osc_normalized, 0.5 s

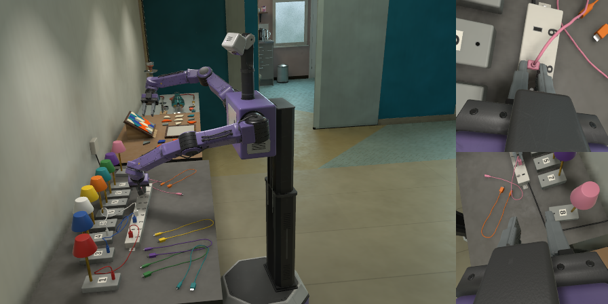R 531 -467 1155, 21 71 -68, 97 -24 4, 40. L 594 -67 868, -6 -59 -81, -99 10 0, 16. Base. Camera 470 1820 1757, -16 -92 -36, -98 19 -4

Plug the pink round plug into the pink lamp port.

[-0.005, 0.014, -0.009, -0.005, 0.019, -0.014, 0.15, 0.003, 0.027, 0.051, 0.002, -0.003, 0.004, 0.15, 0.000, 0.000, 0.000]
